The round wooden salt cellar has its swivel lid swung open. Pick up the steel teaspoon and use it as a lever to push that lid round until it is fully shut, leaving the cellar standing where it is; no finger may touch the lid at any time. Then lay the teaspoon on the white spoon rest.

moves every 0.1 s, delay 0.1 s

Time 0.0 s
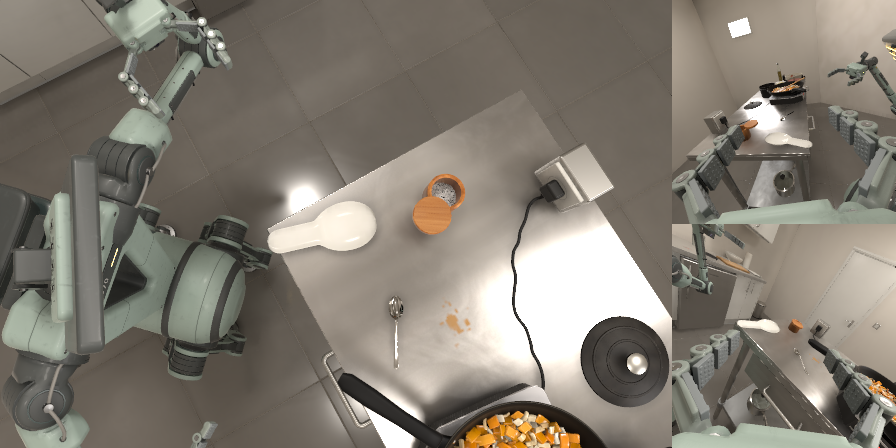C581 R465694194544512589588473461116e391758130 L445675326563507423423498437116e423752387

hold
L504501496501501500500
L510503489502502501500
L519506479504503501500
L528509469505504502500
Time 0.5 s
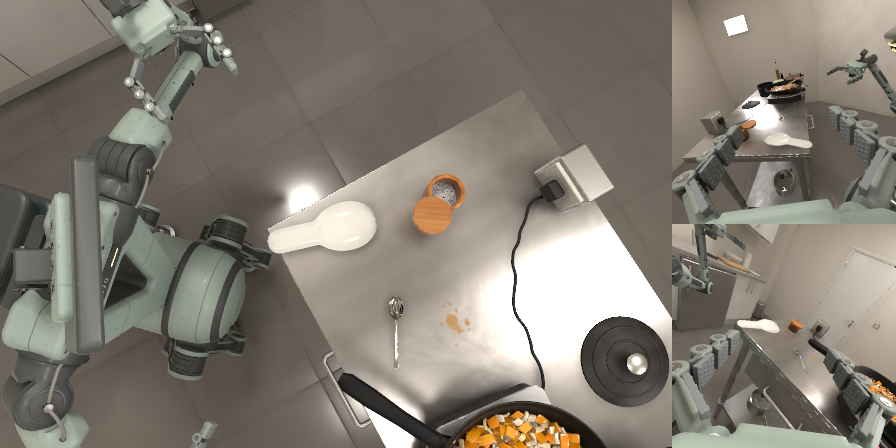C581 R465694194544512589588473461116e391758130 L450676321561510421421499439116e423752387

L533512463506505502500
L536513460507506502500
L538514458507507502500
L539515457507507502484
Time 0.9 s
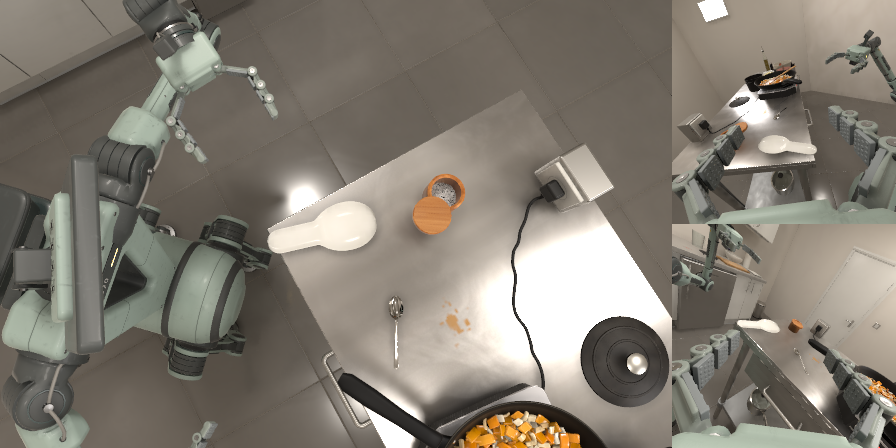C581 R465694194544512589588473461116e391758130 L466681303552521417415502447116e422745390

L538516458507507502500
L538517458507507502469
L538518459507507502500
L538519459507507502460
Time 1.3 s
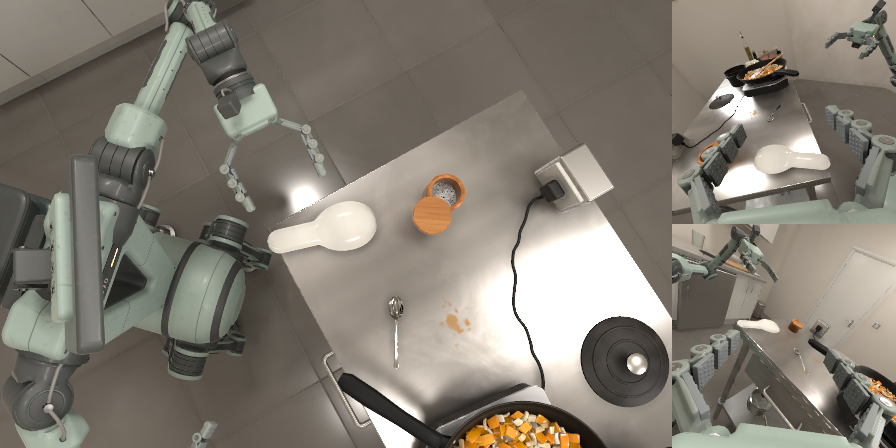C581 R465694194544512589588473461116e391758130 L485690282539535415409504459093e424723393

L537520459507507502469e515433490
L537521459507507502465e522436481
L537523459507507502500e530443472
L537523460507507502479e535453466
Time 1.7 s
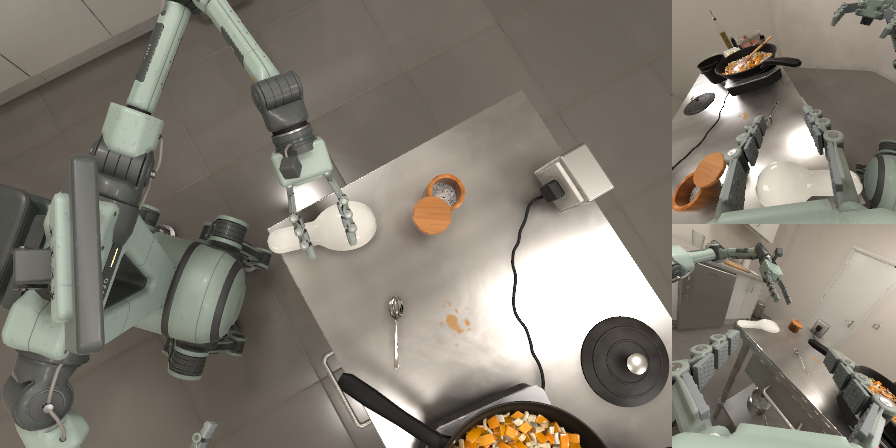C581 R465694194544512589588473461116e391758130 L500699267529545415405504469051e434694385

L536525461507508502500
L536528461506508502500
L534529463506508502500
L531528465506508502500
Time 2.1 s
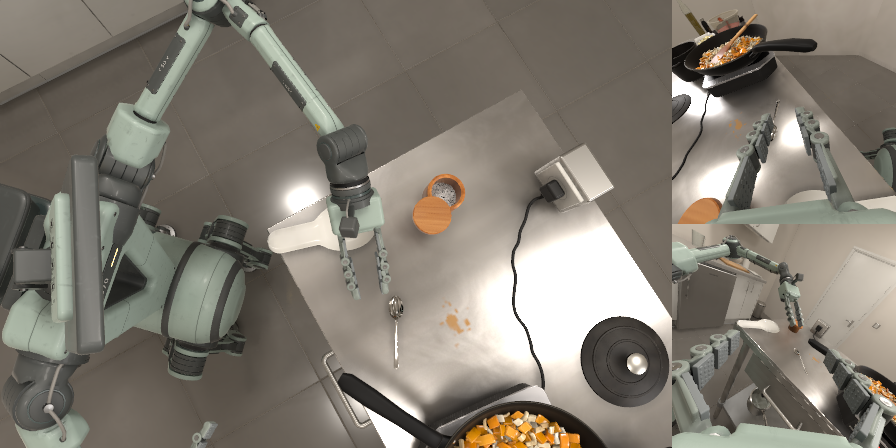C581 R465694194544512589588473460116e391758130 L516711250516555418402502482036e453683367

L526526470505507502500
L521523476504505502500
L516517483503504501500
L510512488502503500500
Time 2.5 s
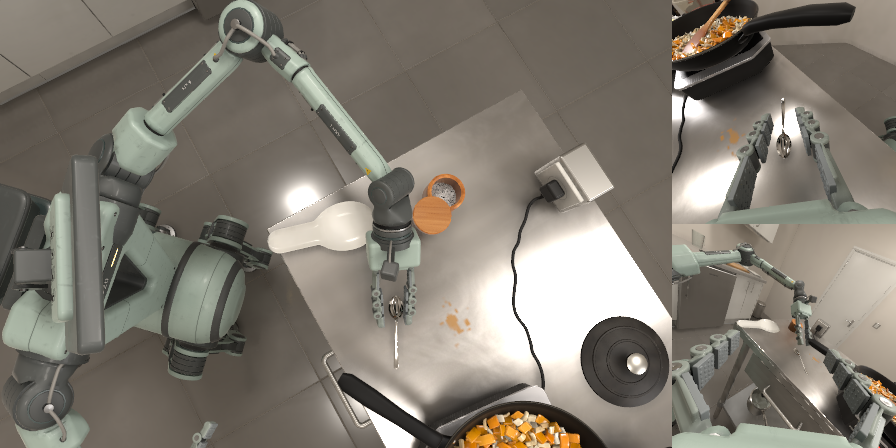C581 R465694194544512589588473460116e391758130 L526721240506561421400500492036e466683352

L505507493
hold
L501500500500500500500
hold
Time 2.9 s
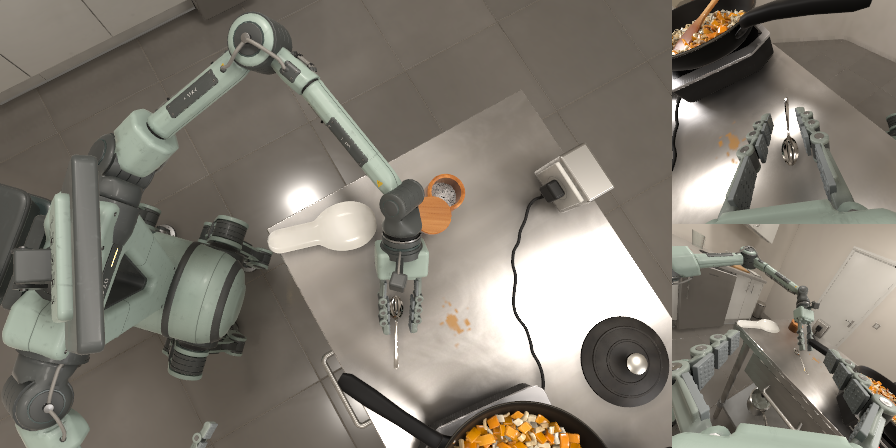C581 R465694194544512589588473461116e391758130 L527723238505561421400500493036e467684349

L500500500
L500504497
L501511493
L501518491
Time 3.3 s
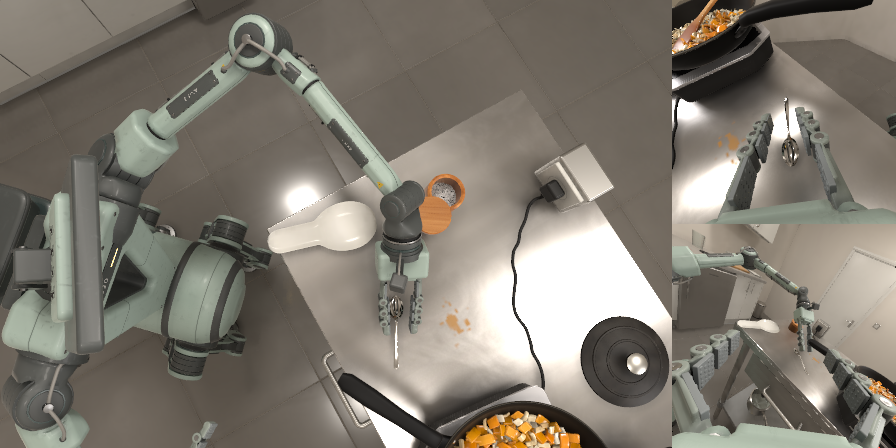C581 R465694194544512589588473461116e391758130 L528726236505561421400500493036e468684348

L501521491
L501519493
L500515496
L500509499e503506500
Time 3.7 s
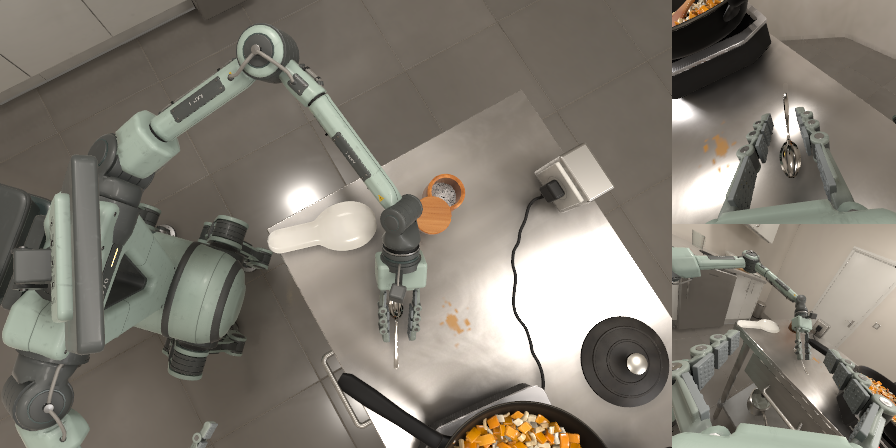C581 R465694194544512589588473461116e391758130 L528734233505562421400500493036e471687346

L500503500e502505501
hold
L500500500500500500464
hold
hold
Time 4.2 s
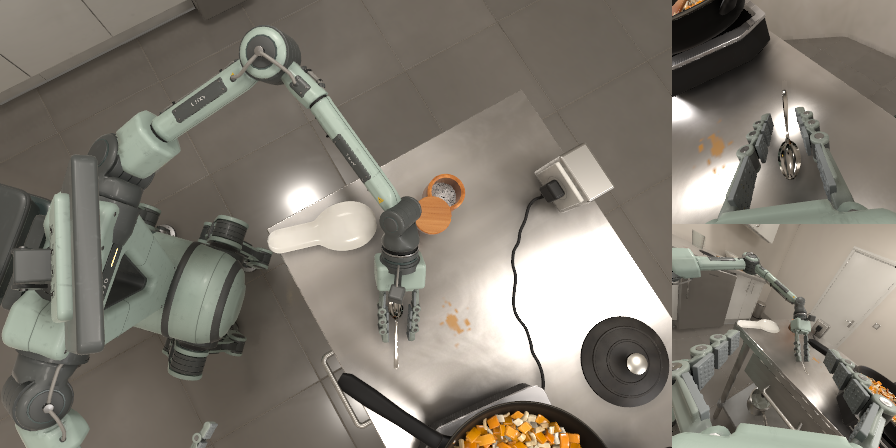C581 R465694194544512589588473461116e391758130 L528735233505561421400500493036e471688347

hold
hold
hold
hold
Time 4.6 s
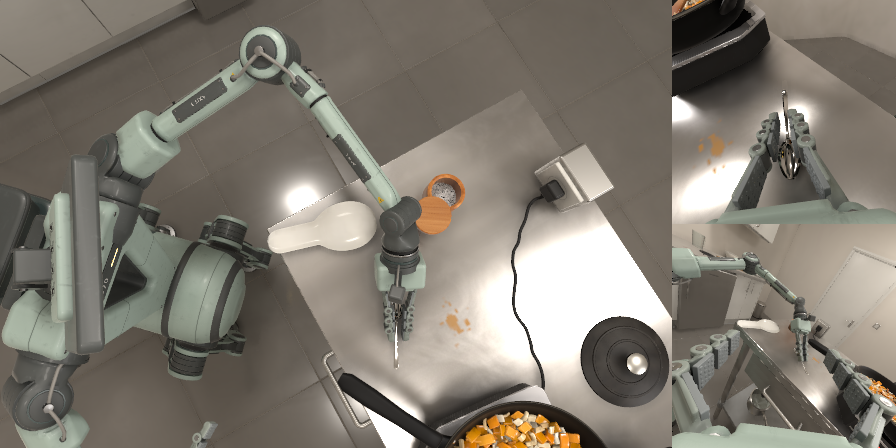C581 R465694194544512589588473461116e391758130 L528735233505561421400500493006e471688347

hold
hold
hold
L499490501500499500500
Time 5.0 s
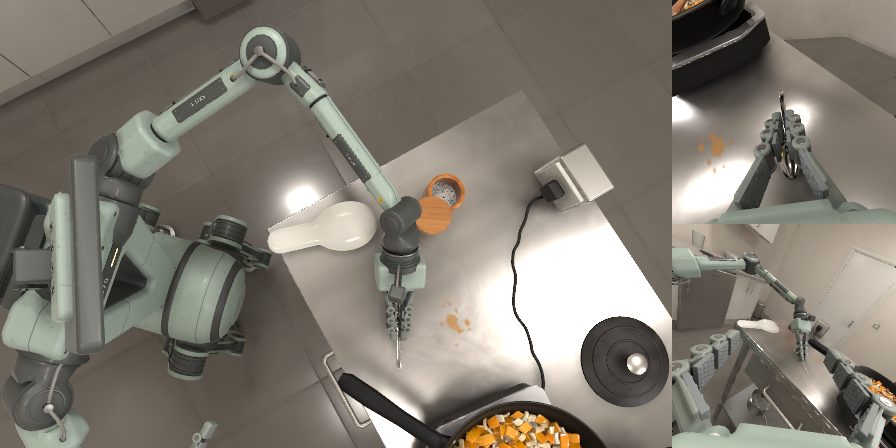C581 R465694194544512589588473461116e391758130 L528735233505561421400500493005e471688347

L499480503500497500500
L497477509500493500500
L495480516501487500500
L494485524501481500500
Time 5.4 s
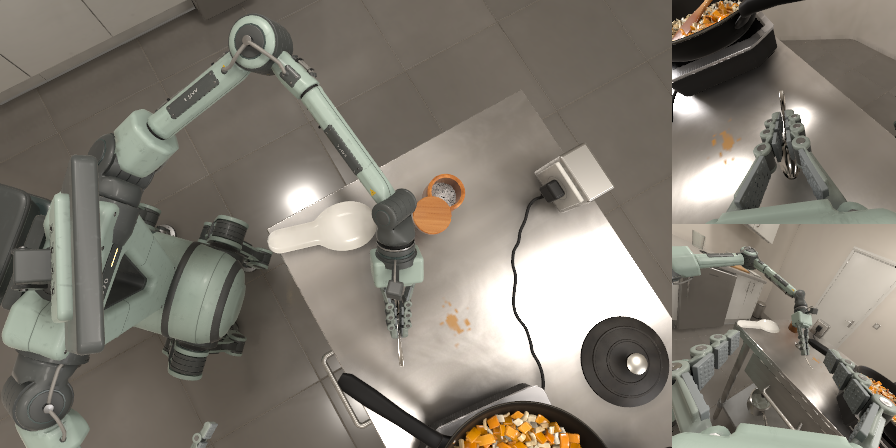C581 R465694194544512589588473461116e391758130 L527726237515562423402500481005e465681351

L492490531501475501500
L490493536501471502500e454459515
L488493538502470501500e449454505
L488494538502469501500e444447489
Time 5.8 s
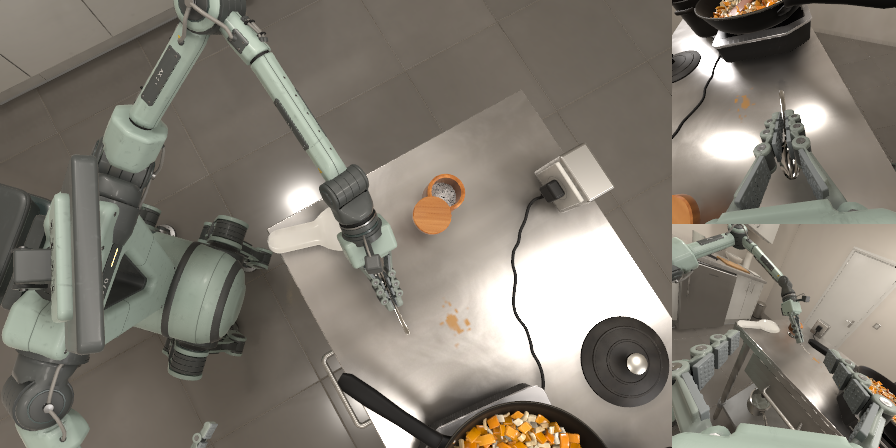C581 R465694194543512589588473461116e391758130 L522722252544562435418499443005e445663357

L489495537502469502500e442447475
L491496534502473502500e455465481
L493497530502476501500e472484494
L493498529502477501500e482493501
